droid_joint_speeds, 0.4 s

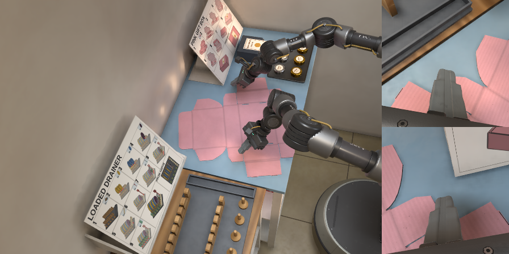R joints 83 24 -99 58 -43 -21 -61, 801 -259 900, 64 -1 -77, -1 -100 0, 0. L joints 105 -3 -124 78 -79 -13 31, 661 140 970, 50 41 -77, 63 -78 0, 0. Torso joints 737. Base. Camera 440 916 2382, 27 -49 -83, -94 -30 -13

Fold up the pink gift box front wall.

[-0.01, -0.01, 0.00, -0.01, 0.01, 0.00, 0.00, 1.00, -0.30, -0.10, -0.22, -0.18, 0.23, -0.14, 0.05, 1.00, -0.001, 0.000, 0.000, 0.000]
